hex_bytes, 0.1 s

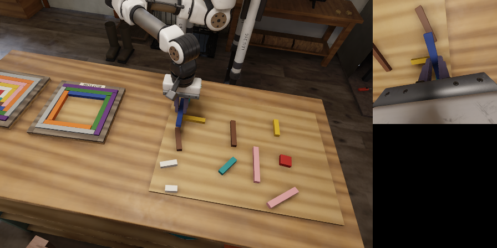R 15 557 494, 0 100 -4, -99 1 13, 16. Base. Camera 641, 5 79 61, 100 -6 0

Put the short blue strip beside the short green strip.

80C92D802800800800EC3800800800
